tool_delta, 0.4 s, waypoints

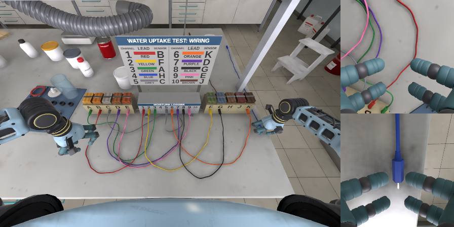R 477 642 313, 0 100 0, 100 0 -1, 18, tips 19 -17 109, 19 17 108, -19 17 108, -19 -17 108. L -337 513 196, 0 100 0, -83 0 -56, 28, tips 19 22 109, 19 -22 109, -19 -22 109, -19 22 109. Base. Head 0 56. Camera 644, 0 83 55, 100 0 0

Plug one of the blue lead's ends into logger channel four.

R500500511500501500501t500500501i500501501m500501501r500500501 L500500500500500500500t500500500i500500500m500500500r500500500 B500500500 E501499
